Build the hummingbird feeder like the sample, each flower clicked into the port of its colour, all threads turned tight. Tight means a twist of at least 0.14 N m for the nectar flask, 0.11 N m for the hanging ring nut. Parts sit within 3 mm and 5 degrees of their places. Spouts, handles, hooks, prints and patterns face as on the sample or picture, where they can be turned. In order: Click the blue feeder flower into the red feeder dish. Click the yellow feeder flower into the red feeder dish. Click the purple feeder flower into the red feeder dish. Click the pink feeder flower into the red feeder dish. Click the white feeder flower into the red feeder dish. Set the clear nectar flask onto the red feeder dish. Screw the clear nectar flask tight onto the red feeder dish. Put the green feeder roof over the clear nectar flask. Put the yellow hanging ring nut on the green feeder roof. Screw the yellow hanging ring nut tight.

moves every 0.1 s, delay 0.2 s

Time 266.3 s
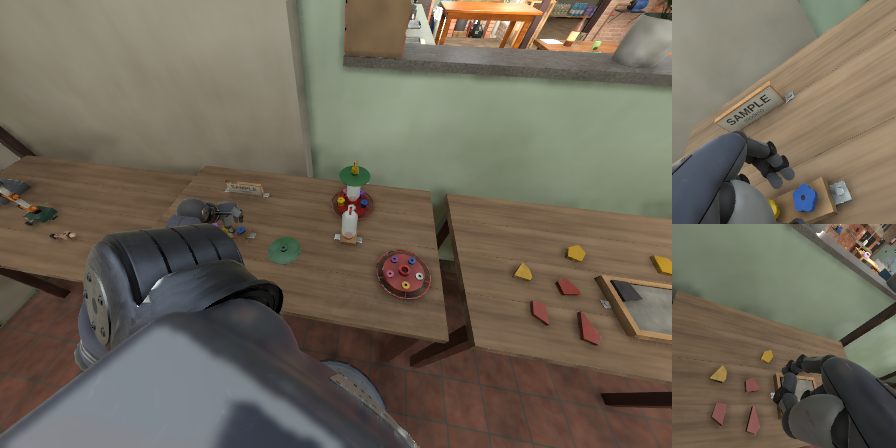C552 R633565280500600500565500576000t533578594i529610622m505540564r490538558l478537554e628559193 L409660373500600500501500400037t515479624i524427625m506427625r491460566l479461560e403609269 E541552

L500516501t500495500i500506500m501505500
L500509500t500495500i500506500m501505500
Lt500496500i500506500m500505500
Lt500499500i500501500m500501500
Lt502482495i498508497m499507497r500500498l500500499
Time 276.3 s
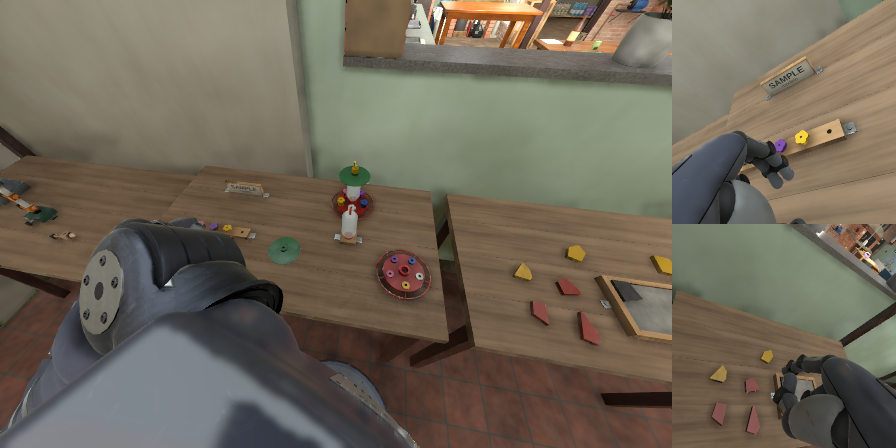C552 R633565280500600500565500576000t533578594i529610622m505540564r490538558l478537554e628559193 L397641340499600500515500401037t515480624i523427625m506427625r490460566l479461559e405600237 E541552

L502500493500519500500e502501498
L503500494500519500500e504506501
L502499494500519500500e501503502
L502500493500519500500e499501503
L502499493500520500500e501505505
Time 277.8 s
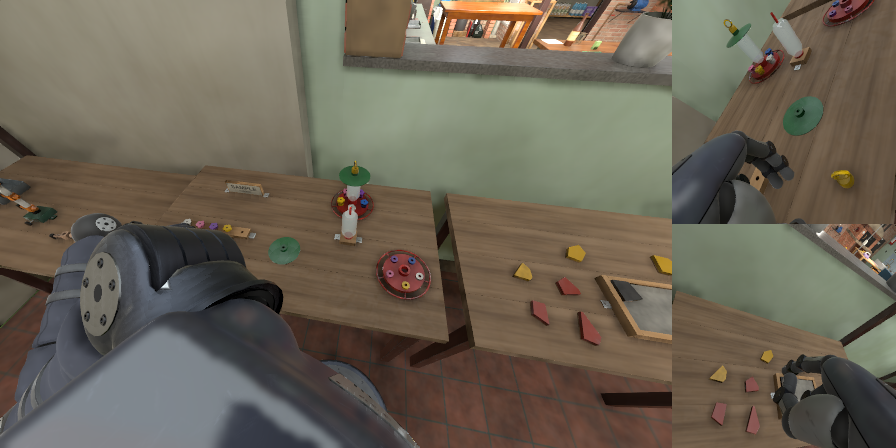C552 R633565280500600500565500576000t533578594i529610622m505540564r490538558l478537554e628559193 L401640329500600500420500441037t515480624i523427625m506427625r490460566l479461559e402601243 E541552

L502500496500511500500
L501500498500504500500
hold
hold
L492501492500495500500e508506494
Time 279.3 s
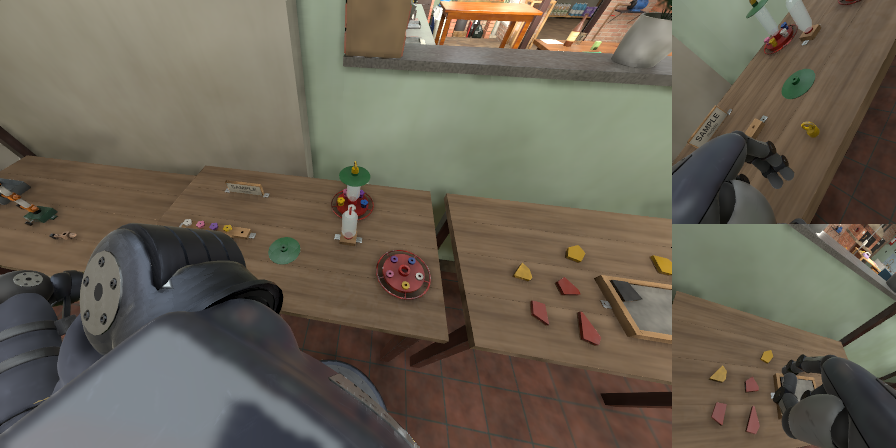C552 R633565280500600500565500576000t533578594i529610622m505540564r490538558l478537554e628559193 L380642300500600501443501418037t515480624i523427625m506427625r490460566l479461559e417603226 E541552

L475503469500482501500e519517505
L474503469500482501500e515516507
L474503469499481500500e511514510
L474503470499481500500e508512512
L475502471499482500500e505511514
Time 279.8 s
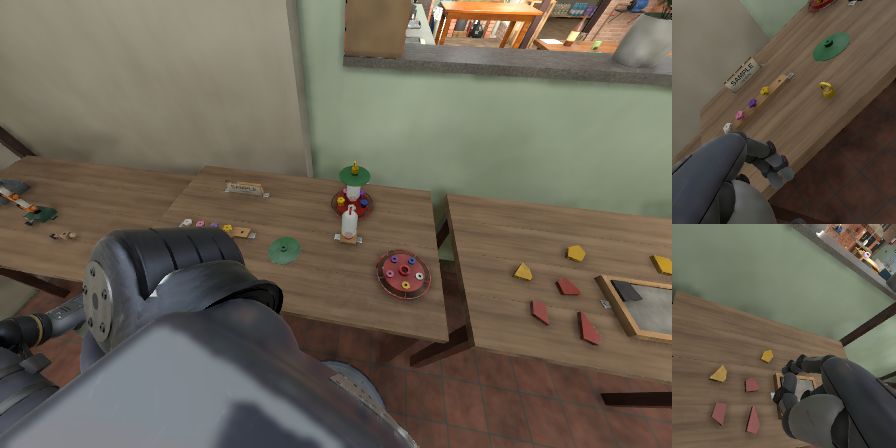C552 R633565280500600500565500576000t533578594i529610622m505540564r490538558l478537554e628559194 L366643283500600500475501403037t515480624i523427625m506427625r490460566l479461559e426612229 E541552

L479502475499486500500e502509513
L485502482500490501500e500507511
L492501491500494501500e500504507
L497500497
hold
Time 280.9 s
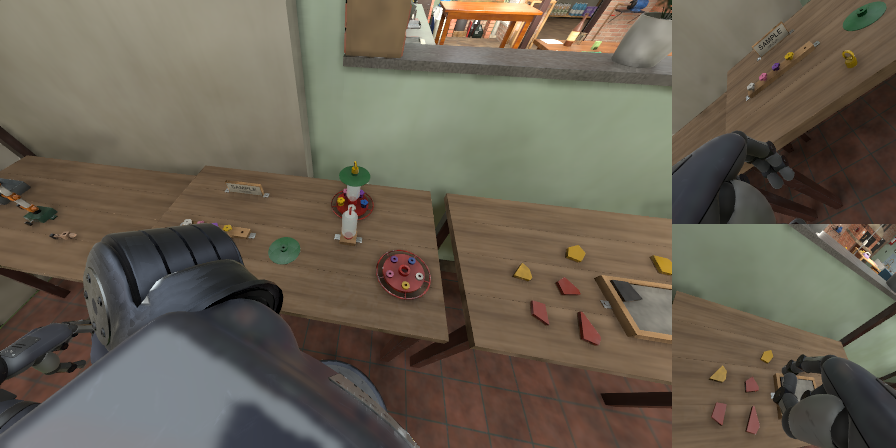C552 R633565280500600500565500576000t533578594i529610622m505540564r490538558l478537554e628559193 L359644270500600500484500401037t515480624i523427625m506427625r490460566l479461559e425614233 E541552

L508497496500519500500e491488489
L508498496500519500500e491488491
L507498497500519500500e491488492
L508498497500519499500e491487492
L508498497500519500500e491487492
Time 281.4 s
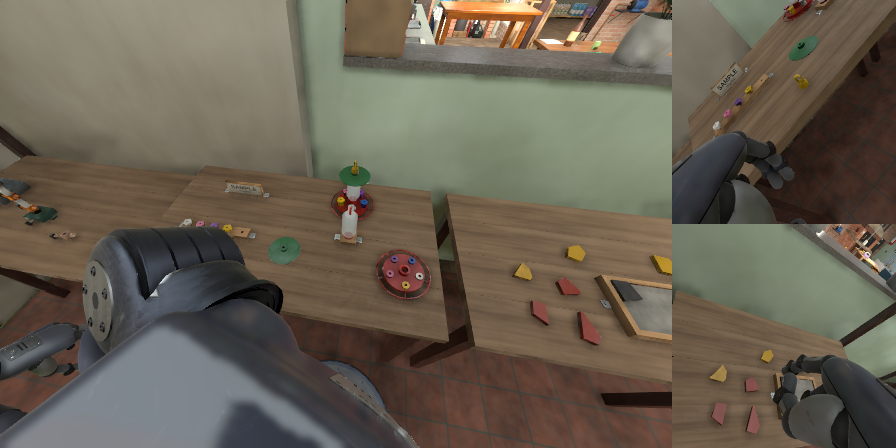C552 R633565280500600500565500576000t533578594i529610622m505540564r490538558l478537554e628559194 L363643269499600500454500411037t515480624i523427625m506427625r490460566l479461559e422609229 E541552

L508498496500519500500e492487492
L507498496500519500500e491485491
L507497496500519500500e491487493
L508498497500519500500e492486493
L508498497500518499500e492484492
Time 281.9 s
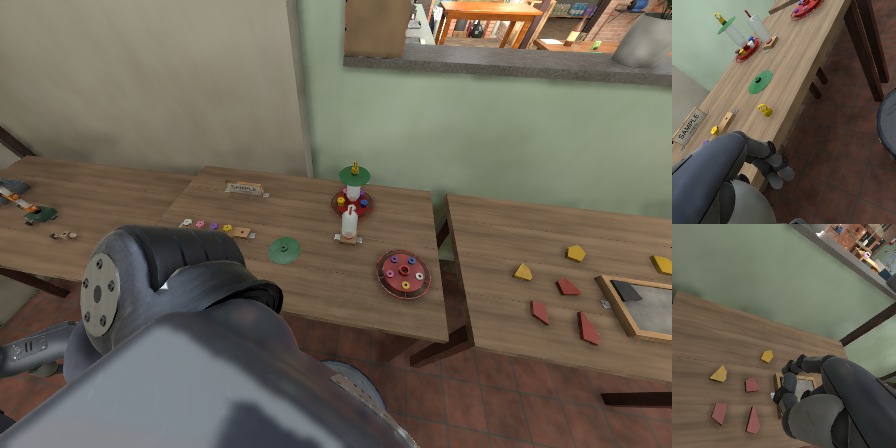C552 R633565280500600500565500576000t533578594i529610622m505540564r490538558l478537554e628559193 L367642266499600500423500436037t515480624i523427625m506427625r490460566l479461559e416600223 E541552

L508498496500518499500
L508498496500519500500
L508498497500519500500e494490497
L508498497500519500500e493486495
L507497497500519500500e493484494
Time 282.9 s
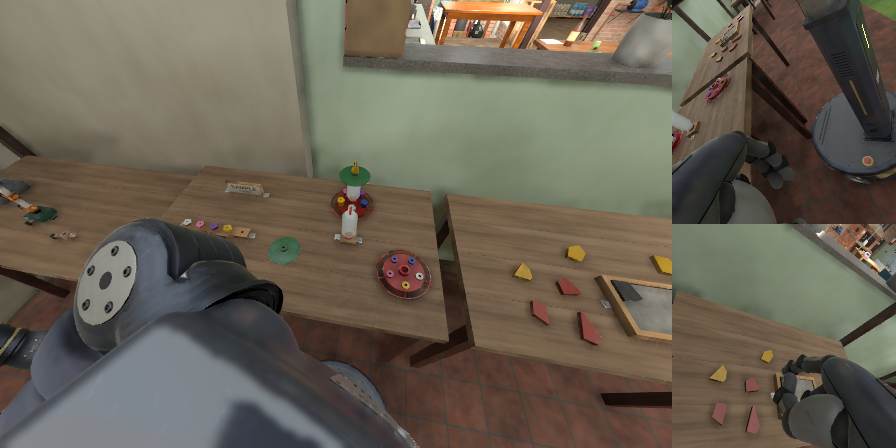C552 R633565280500600500565500576000t533578594i529610622m505540564r490538558l478537554e628558193 L376639263499600500400499500037t515480624i523427625m506427625r490460566l479461559e410586218 E541552

hold
L499500500500498500500
L492500496500493500500
L484500492500488499500
L479500490500484499500
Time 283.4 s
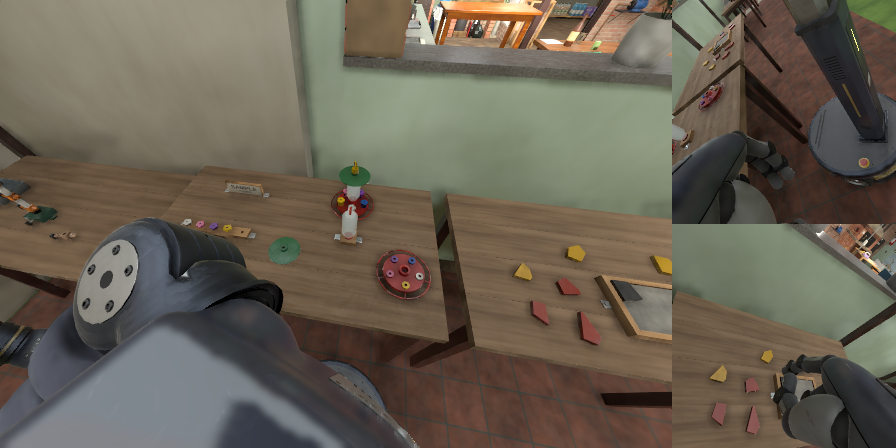C552 R633565280500600500565500576000t533578594i529610622m505540564r490538558l478537554e628559193 L375640263500600500400500499037t515480624i523427625m506427625r490460566l479461559e410586218 E541552

L478500489500483500500
L478500488500483501500
L478499488500482501500
L478499488500482500500
L478500489500483500500
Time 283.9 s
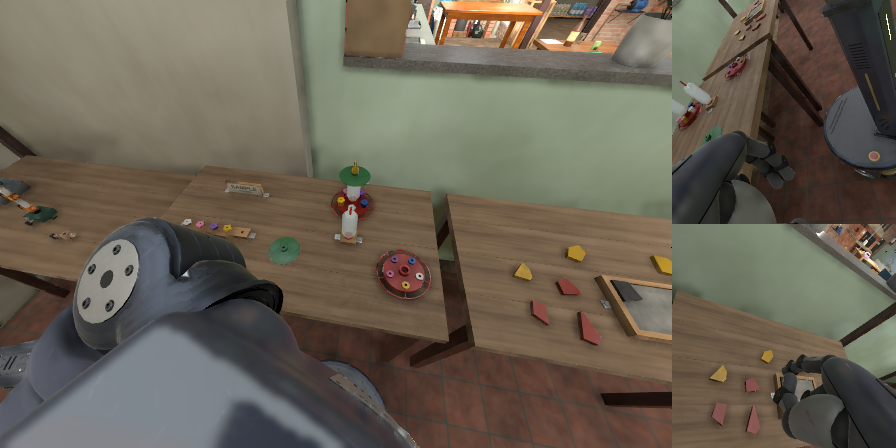C552 R633565280500600500565500576000t533578594i529610622m505540564r490538558l478537554e629559193 L366640257500600500404500473037t515480624i523427625m506427625r490460566l479461559e408586219 E541552

L479500491499485500500
L483500492499485501500
L490500495500482501500
L497500498500476500500
L501500500500465500500e525519489
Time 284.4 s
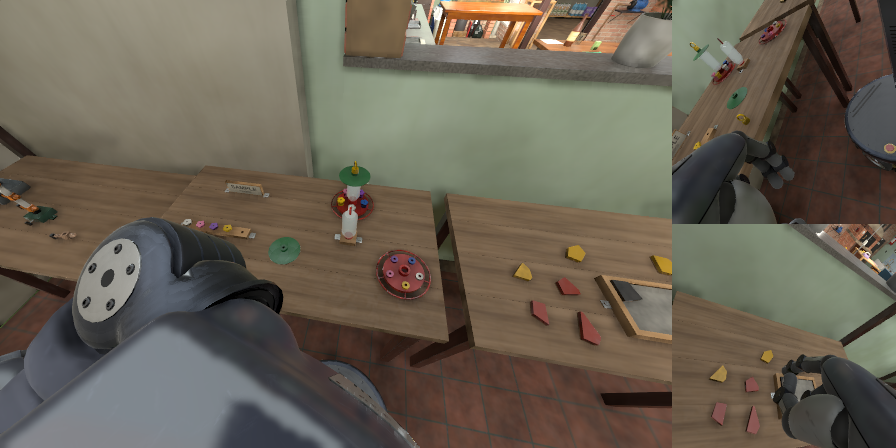C552 R633565280500600500565500576000t533578594i529610622m505540564r490538558l478537554e629559193 L354639251500600500419500442037t515480624i523427625m506427625r490460566l479461559e406584220 E541552

L501500501500454501500e537537493
L500500500500450501500e542550505
L500500500500449500500e541555520
L500500500500449500500e538555533
L500500500500449500500e533552546
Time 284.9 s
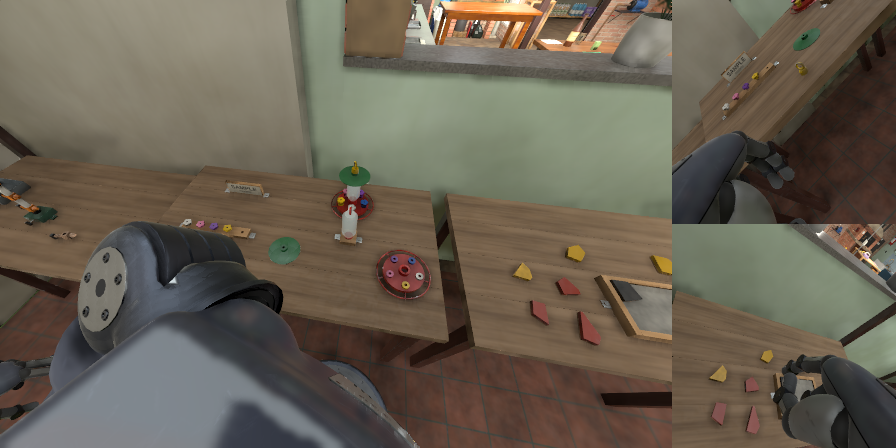C552 R633565280500600500565500576000t533578594i529610622m505540564r490538558l478537554e628559194 L353639252500600500472500404037t515480624i523427625m506427625r490460566l479461559e419598219 E541552

L500500501500449500500e526546558
L500501500500449500500e525535552
L500500500499449500500
L500499501499449500500
L499499501500449500500
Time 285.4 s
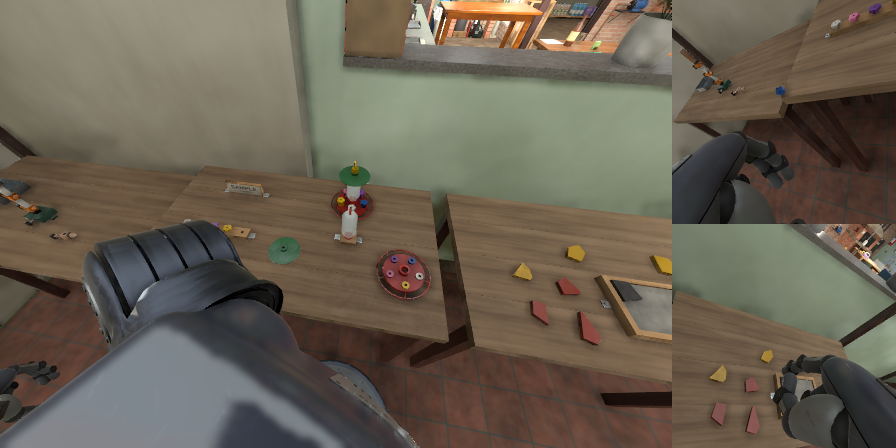C552 R633565280500600500565500576000t533578594i529610622m505540564r490538558l478537554e628559193 L354640251500600501562501422037t515480624i523427625m506427625r490460566l479461559e436623243 E541552

L499499502500449500500e512512545
L498499503499450500500
L498499503499451500500
L498499502499460500500
L499499502499471500500
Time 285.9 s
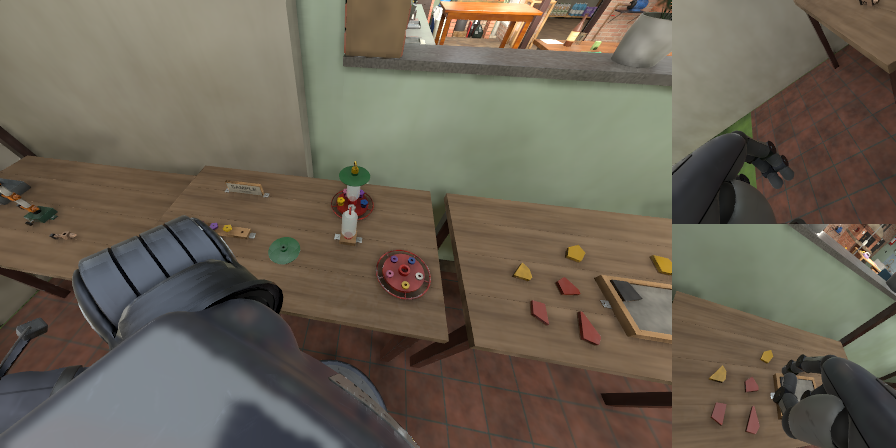C552 R633565280500600500565500576000t533578594i529610622m505540564r490538558l478537554e628559194 L354640251500600501600500506037t515480624i523427625m506427625r490460566l479461559e445631264 E541552

L499499501499485500500
hold
L499500501
hold
hold
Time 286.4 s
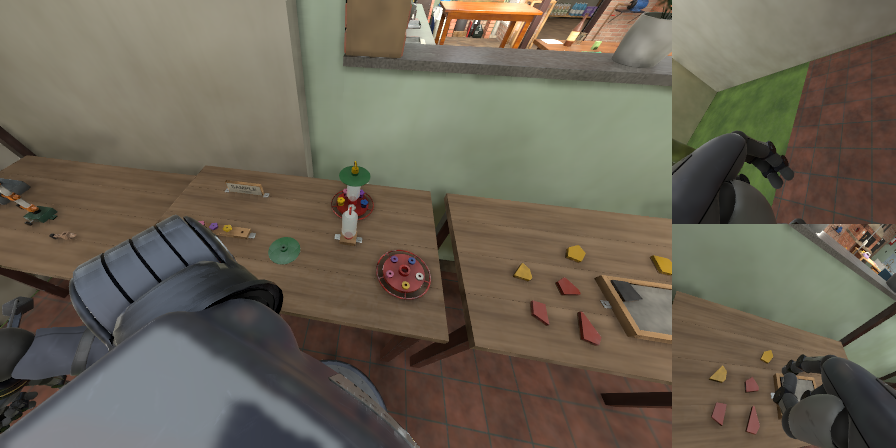C552 R633565280500600500565500576000t533578594i529610622m505540564r490538558l478537554e628559194 L354639251500600500587500549037t515480624i523427625m506427625r490460566l479461559e443631277 E541552

hold
L500500500500489500500
L500500500501476500500
L499500501501463500500
L499500501500453499500
L499500501499448499500
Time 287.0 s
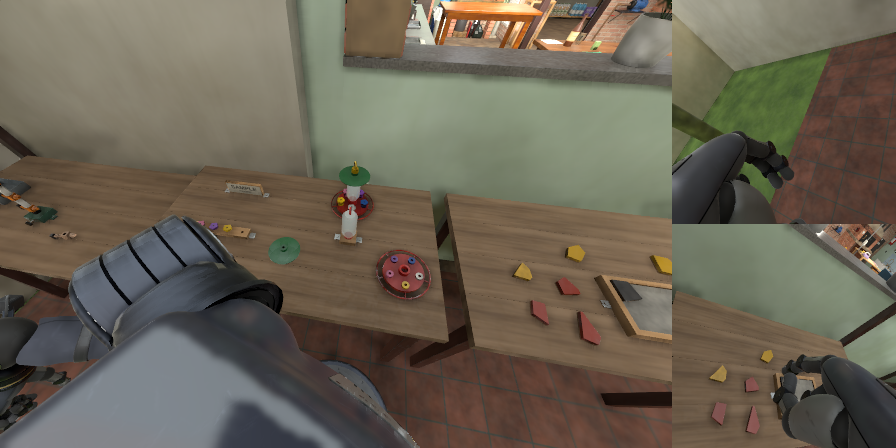C552 R633565280500600500565500576000t533578594i529610622m505540564r490538558l478537554e628559194 L354639251500600501567499574037t515480624i523427625m506427625r490460566l479461559e439629285 E541552

L500500500499447500500
L500500499499447500500
L500499499500449499500
L499499500500459499500e467478505
L500499500500470500500e478489491
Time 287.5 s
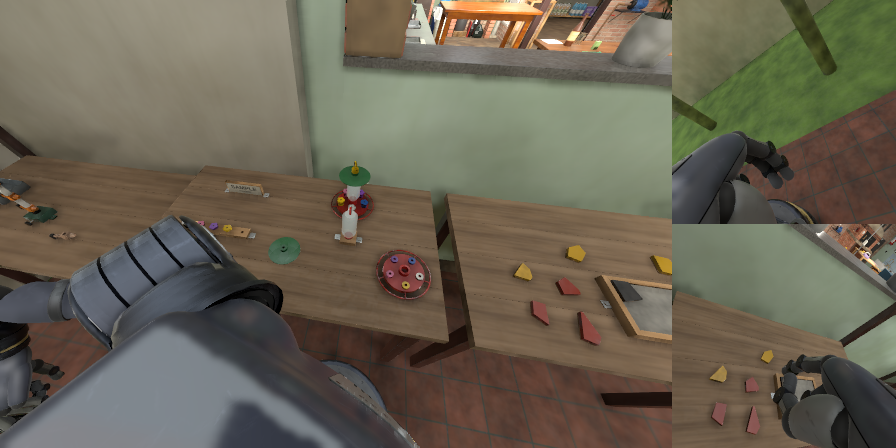C552 R633565280500600500565500576000t533578594i529610622m505540564r490538558l478537554e628559193 L354639251500600500477499597037t515480624i523427625m506427625r490460566l479461559e421616301 E541552

L501500499499484500500
L500500499500495500500
L500500500
L500499501500500500500
hold
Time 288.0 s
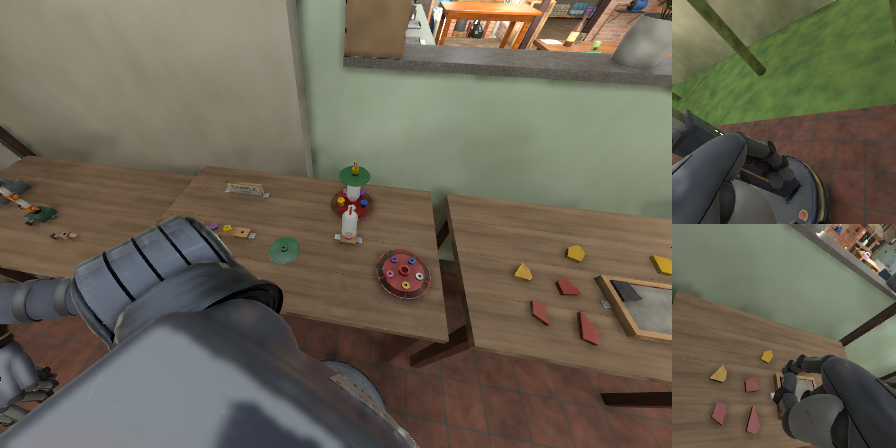C552 R633565280500600500565500576000t533578594i529610622m505540564r490538558l478537554e628559193 L354640251500600500451500587037t515480624i523427625m506427625r490460566l479461559e415613298 E541552

L499500500500502500500
L500501500500511500500
L500500500500523500500
L501500500501537500500e529522489
L501500500500548500500
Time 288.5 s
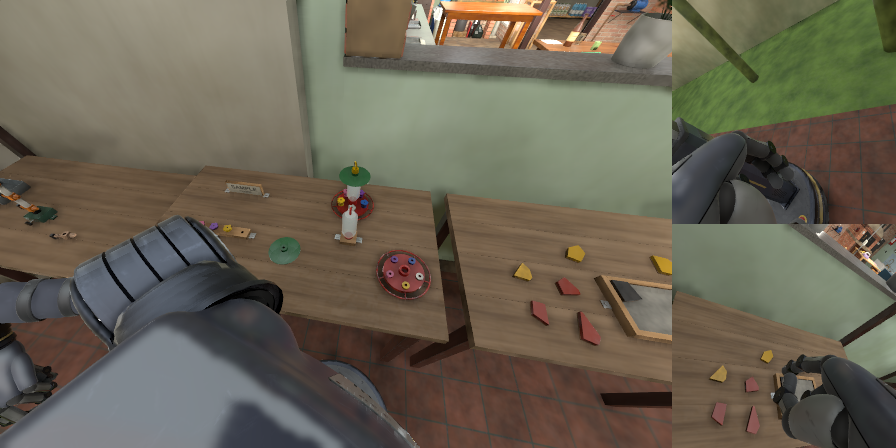C552 R633565280500600500565500576000t533578594i529610622m505540564r490538558l478537554e629559193 L354640251500600500461500592037t515480624i523427625m506427625r490460566l479461559e417615298 E541552

L501500500500553500500
L500500500500554500500
L500500500500554500500e532519465
L500500499500554500500
L499500499500554500500
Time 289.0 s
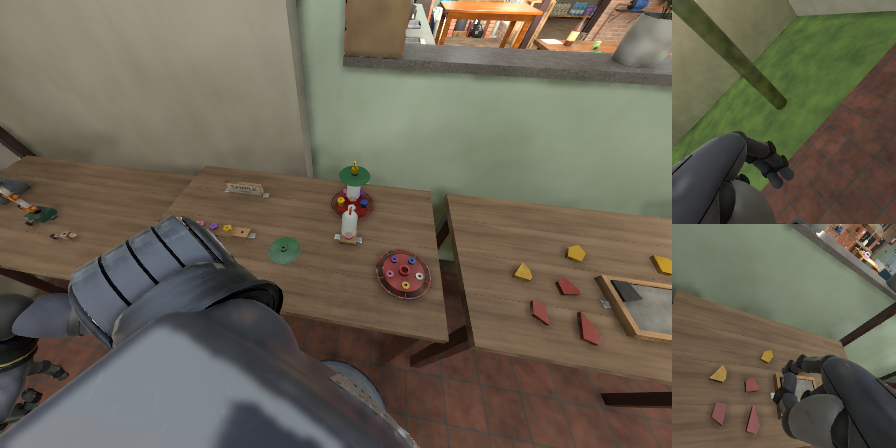C552 R633565280500600500565500576000t533578594i529610622m505540564r490538558l478537554e628559193 L354640252501600500557500582037t515480624i523427625m506427625r490460566l479461559e438628285 E541552

L499499499501552501500
L500499498501542501500
L501501498501531500500
L501510499501520500500
L503521499501512500500
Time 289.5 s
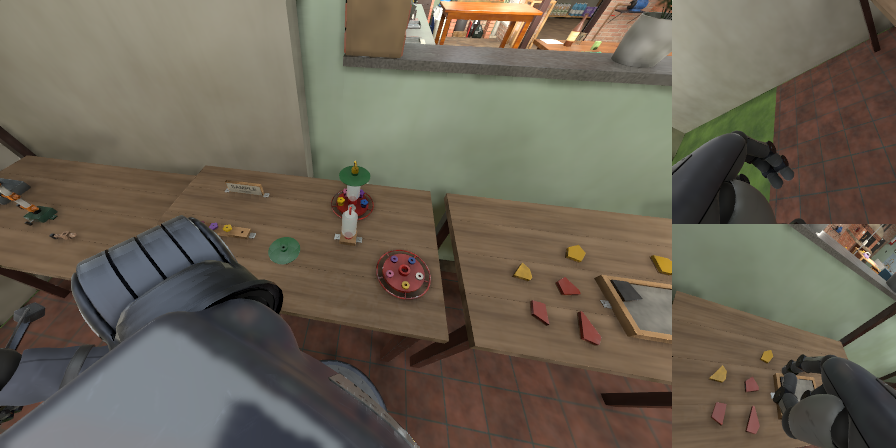C552 R633565280500600500565500576000t533578594i529610622m505540564r490538558l478537554e628558194 L354639251500600500599500512037t515480624i523427625m506427625r490460566l479461559e445631264 E541552

L505533499500511500500e517502501
L507542499500513500500e518503508
L507547499500515500500e517502504
L508549499500516500500e515501495
L508549498500516500500e513500491
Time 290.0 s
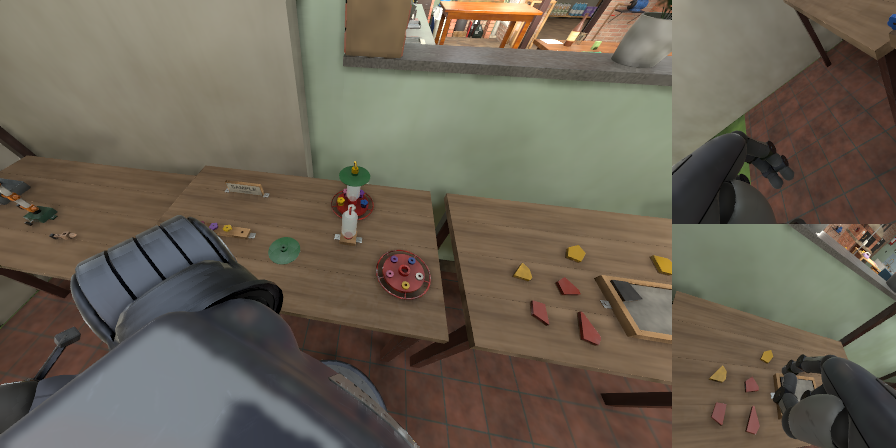C552 R633565280500600500565500576000t533578594i529610622m505540564r490538558l478537554e628559193 L356655251500600500599500490037t515480624i523427625m506427625r490460566l479461559e452632262 E541552

L508549498500516500500e508499492
L508548498500517500500e503499493
L508548498500516501500e499499493
L507546498500515501500e495499494
L507542499500514500500e492498495
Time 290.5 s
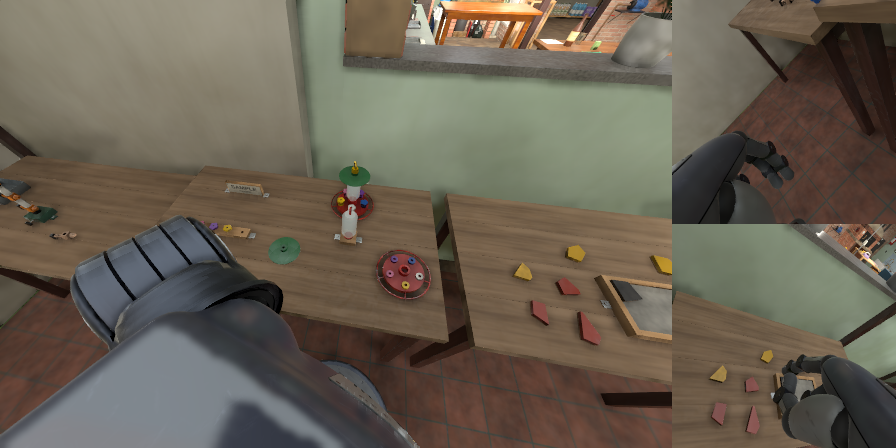C552 R633565280500600500565500576000t533578594i529610622m505540564r490538558l478537554e628558193 L360682250501600500592499460037t515480624i523427625m506427625r490460566l479461559e457631259 E541552

L505532499500511500500e491499496
L503521499500508500500e493499497
L502510499
L501503500
hold
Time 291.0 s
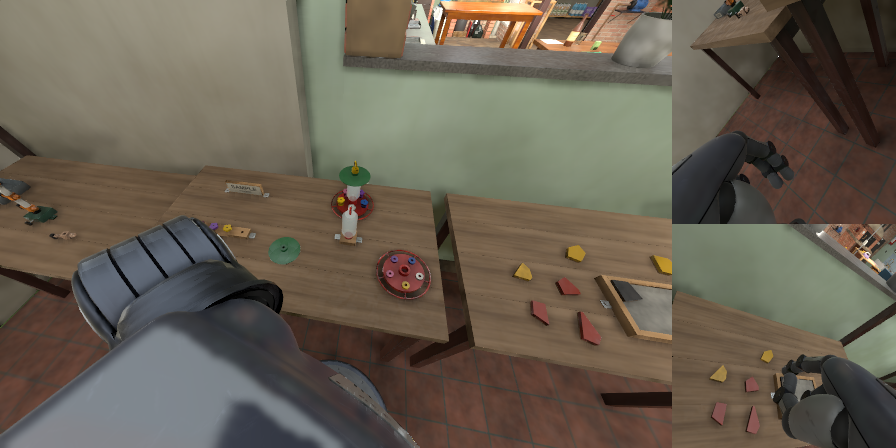C552 R633565280500600500565500576000t533578594i529610622m505540564r490538558l478537554e628559193 L363699250501600500581500442037t515480624i523427625m506427625r490460566l479461559e453631256 E541552

hold
L499499500500510500500e492498496
L499500500500522500500e482496491
L499500500500534500500e471492485
L500500501500543500500
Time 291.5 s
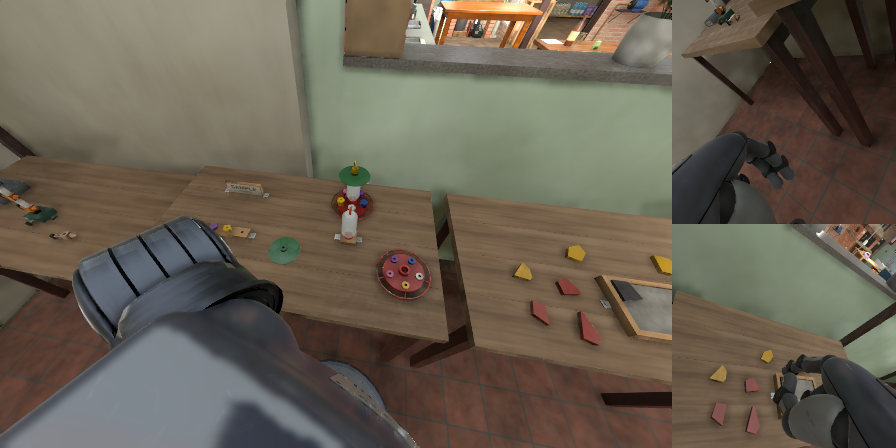C552 R633565280500600500565500576000t533578594i529610622m505540564r490538558l478537554e628559193 L363699250500600500575500434037t515480624i523427625m506427625r490460566l479461559e452631255 E541552

L499499501501548500500e457478465
L500500499500547500500e454473465
L501500497500538500500
L501500498500527499500
L500499501500515499500
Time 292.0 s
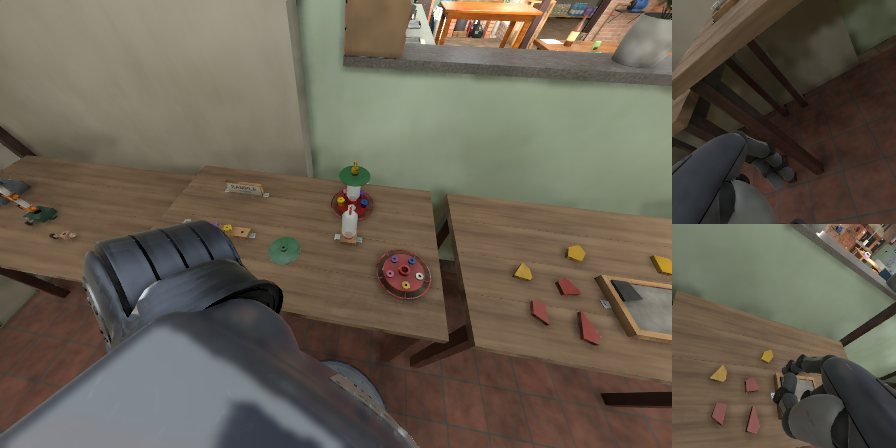C552 R633565280500600500565500576000t533578594i529610622m505540564r490538558l478537554e629559194 L363700250500600500500500400037t515480624i523427625m506427625r490460566l479461559e429620241 E541552

hold
hold
hold
L500501500
R500503500e500503500 L500504500e500504500
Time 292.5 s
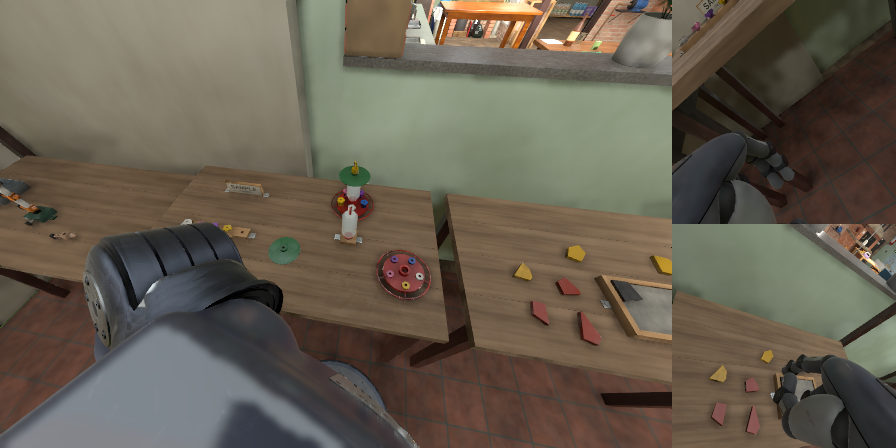C552 R633565280500600500565500576000t533578594i529610622m505540564r490538558l478537554e628559193 L363699250500600500487500401037t515480624i523427625m506427625r490460566l479461559e424617240 E541552

R500509500e500509500 L500509500e500510500
R500516500e500516500 L500516500e501516499
R500521500e500521500 L500521500e499520500
R500526500e500524499 L500526500e497520502
R500525500e500523498 L499525500e496519502
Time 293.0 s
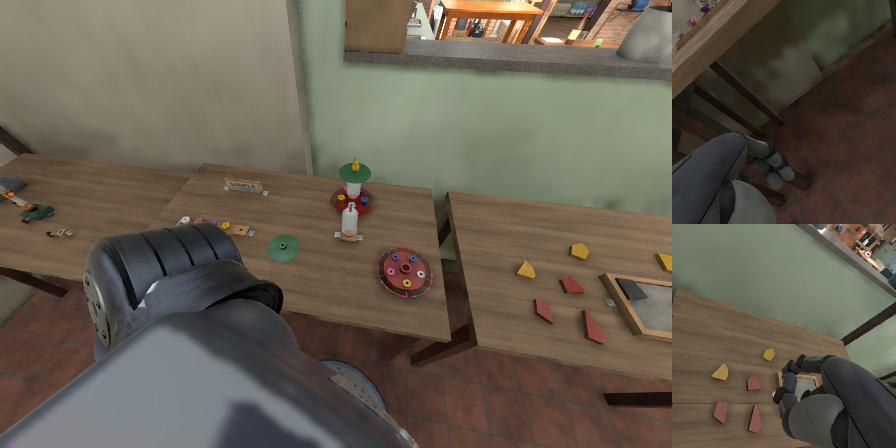C552 R633565280500600500565500576000t533578594i529610622m505540564r490538558l478537554e628557193 L364700250501600500487500401037t515480624i523427625m506427625r490460566l479461559e424616240 E541552

R500522500e500521499 L499522500e499520500
R500520500e500521500 L500520500e501522499
R500520500e500521501 L501520499e501522500
R500521500e500520500 L500520500e500521500
R500520500e500520500 L500520500e500521500
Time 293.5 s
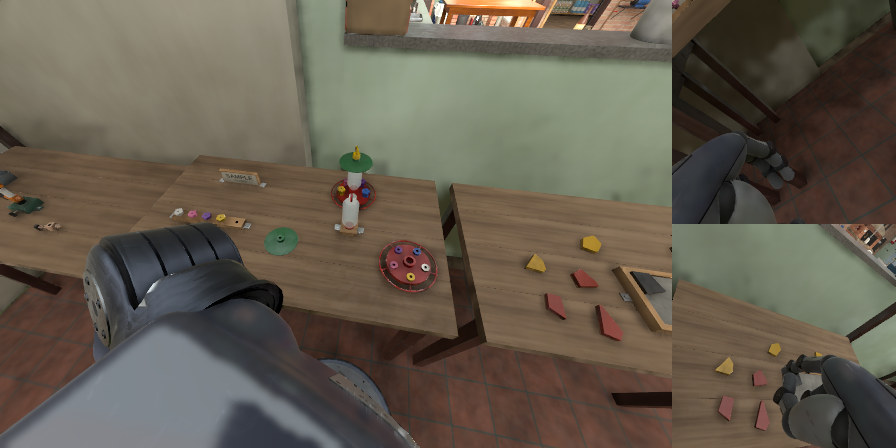C552 R633566280500600500565500576000t533578594i529610622m505540564r490538558l478537554e628559193 L363701250500600500487500401037t515480624i523427625m506427625r490460566l479461559e423617241 E541552

R500521500e500521500 L500522500e500520500
R500520500e500521501 L500521500e500520500
R500520500e500520501 L499519500e501521500
R500520500e500520500 L500520500e501522500
R500520500e500521500 L500520500e501522499
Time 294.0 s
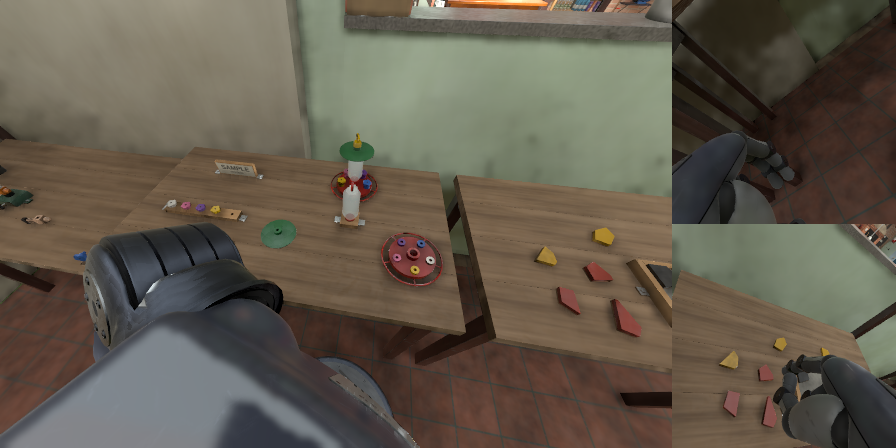C552 R633567280500600500565500576000t533578594i529610622m505540564r490538558l478537554e628558193 L363701250500600500487500401037t515480624i523427625m506427625r490460566l479461559e423616241 E541552

R500516500e500520502 L500517500e504522498
R500510500e500514503 L500511500e504518498
hold
R499501500
R499501500
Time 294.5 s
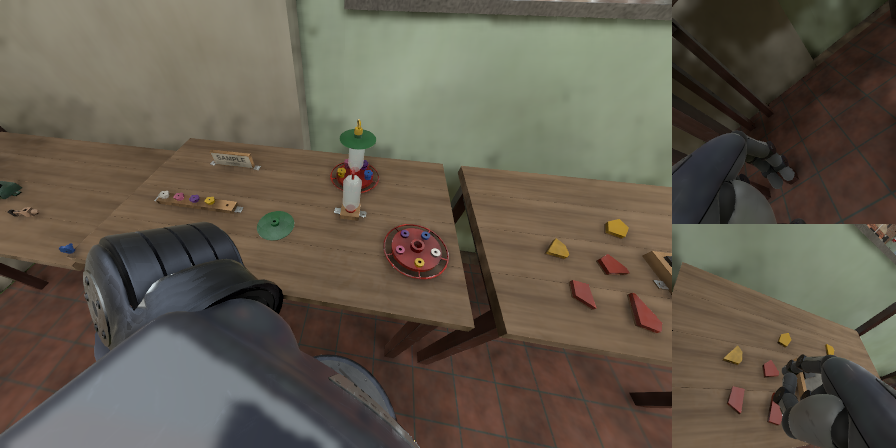C552 R633564280500600500565500576000t533578594i529610622m505540564r490538558l478537554e628558194 L363699250500600500487500401037t515480624i523427625m506427625r490460566l479461559e424617240 E541552

hold
hold
L500500500501490501500
L500500500501479501500
L501500500500468500500e536519509
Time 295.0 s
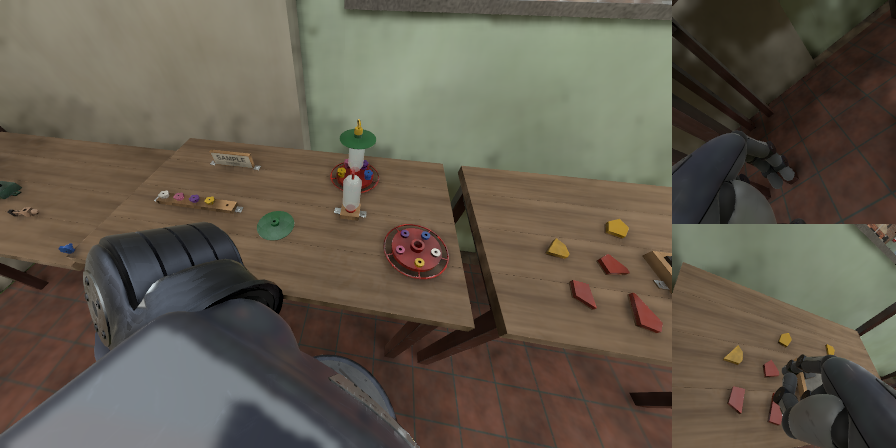C552 R633565280500600500565500576000t533578594i529610622m505540564r490538558l478537554e629559193 L363699250500600500492500400037t515480624i523427625m506427625r490460566l479461559e426618240 E541552

L499500501500459500500e541526528
L501501500500454500500e542525538
L501501499499453500500
L501501499499453500500e542512524
L500500500500453500500e539509521
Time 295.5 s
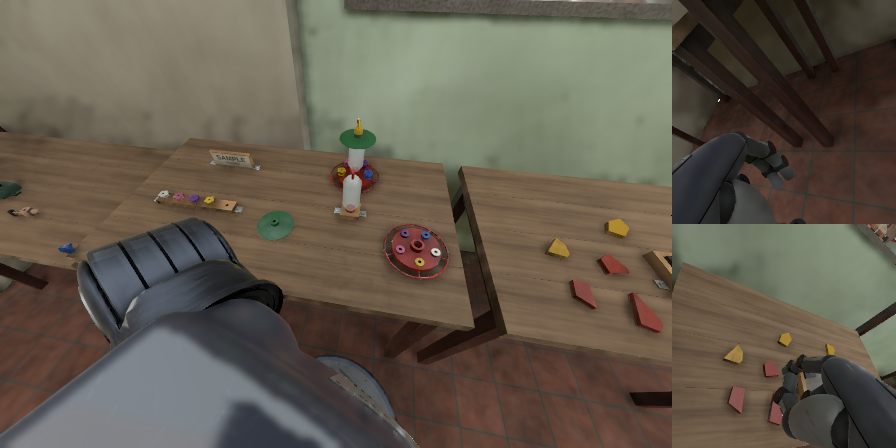C552 R633565280500600500565500576000t533578594i529610622m505540564r490538558l478537554e628559193 L363699250500600500562500421037t515480624i523427625m506427625r490460566l479461559e446629253 E541552

L500500500500453501500e533507524
L499500501499455501500e525505528
L500500501499463500500e516503526
L498498502500473501500t500501500i500499500m500498500e508501521
L496490505503484502500
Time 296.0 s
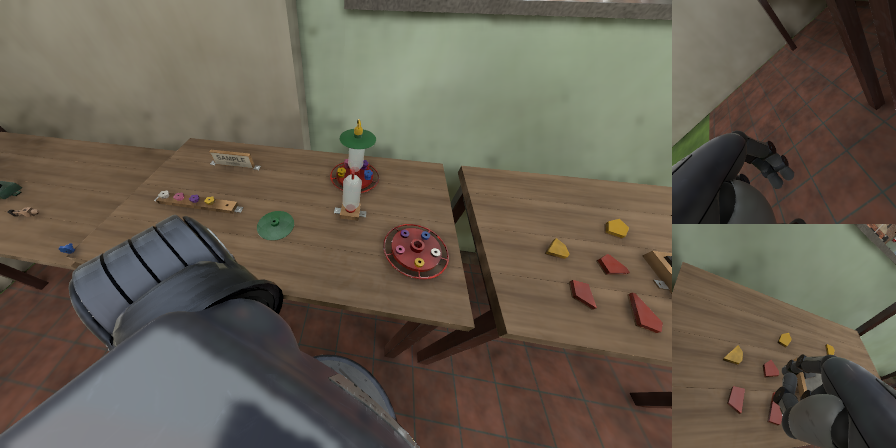C552 R633565280500600500565500576000t533578594i529610622m505540564r490538558l478537554e628559193 L364699249500600500600500491037t515480624i523427625m506427625r490460566l479461559e461632266 E541552

L493480510506493503500
L489468514509496505500e503500502
L486459518512496507500e503500501
L485454520514495508500e501500504
L484453521514494508500e499501507
